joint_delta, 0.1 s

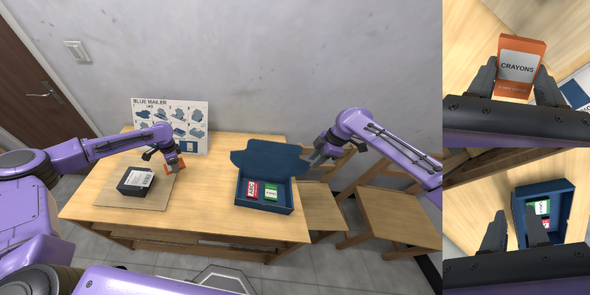R joints 87 54 93 84 -52 -104 -25, 569 -291 217, 0 13 -99, -100 3 0, 30. L joints 91 57 73 95 -66 -87 11, 524 296 121, 1 0 -100, 80 60 1, 55. Torso joints 796. Base. Head 9 48. Camera 128 13 730, 66 10 -74, 16 -99 0

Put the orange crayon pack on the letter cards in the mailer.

R499501500501499502499500 L504415495524500499713499 T502 B500500500
